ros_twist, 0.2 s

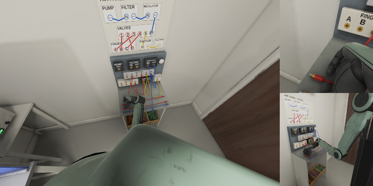R 407 -463 801, 34 29 -89, 65 -76 0, 10, tips 22 36 129, 24 77 131, 8 52 89, -13 49 80. Base. Head -65 52. Camera 61 -69 1625, 26 -56 -79, -91 -42 0

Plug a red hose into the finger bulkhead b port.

twist: {linear: {x: 0.031, y: 0.024, z: -0.015}, angular: {x: 0.02, y: 0.01, z: -0.01}}
gripper: {position: 0.010}
thumb: {thumb_x: 0.000, thumb_y: 0.000, thumb_z: 0.000}
index: {index_x: 0.000, index_y: 0.000, index_z: 0.000}
middle: {middle_x: 0.000, middle_y: 0.000, middle_z: 0.000}
ring: {ring_x: 0.000, ring_y: 0.000, ring_z: 0.000}
cmd_vel: {linear: {x: 0.000, y: 0.000}, angular: {z: 0.00}}
head: {pan: 0.00, tilt: 0.00}
